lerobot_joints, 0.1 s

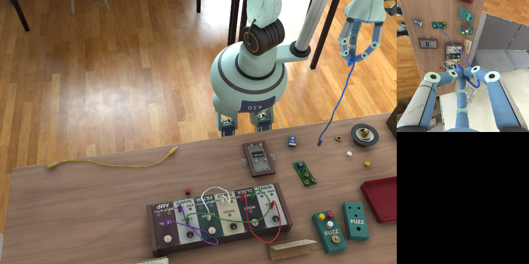R joints -26 -14 85 -22 83 46, 381 74 558, 40 -16 -90, 84 -33 43, 5, tips 0 -9 144, 11 4 145, -10 3 145. Torso joints 263. Base. Camera 1012 -450 1199, -58 12 -80, 19 98 1
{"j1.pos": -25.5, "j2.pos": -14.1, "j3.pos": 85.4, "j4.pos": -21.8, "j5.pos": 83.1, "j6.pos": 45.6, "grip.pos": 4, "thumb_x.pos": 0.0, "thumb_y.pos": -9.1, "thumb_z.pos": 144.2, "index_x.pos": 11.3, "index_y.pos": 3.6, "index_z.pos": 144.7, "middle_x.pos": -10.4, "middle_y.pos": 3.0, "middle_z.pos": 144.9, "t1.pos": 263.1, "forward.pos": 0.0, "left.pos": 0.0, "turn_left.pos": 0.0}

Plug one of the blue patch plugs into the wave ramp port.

{"j1.pos": -21.9, "j2.pos": -17.1, "j3.pos": 87.9, "j4.pos": -21.5, "j5.pos": 82.1, "j6.pos": 43.5, "grip.pos": 0, "thumb_x.pos": 0.0, "thumb_y.pos": -7.7, "thumb_z.pos": 143.5, "index_x.pos": -4.7, "index_y.pos": 1.6, "index_z.pos": 136.7, "middle_x.pos": 4.6, "middle_y.pos": 0.0, "middle_z.pos": 136.9, "t1.pos": 263.1, "forward.pos": 0.0, "left.pos": -0.1, "turn_left.pos": 0.0}
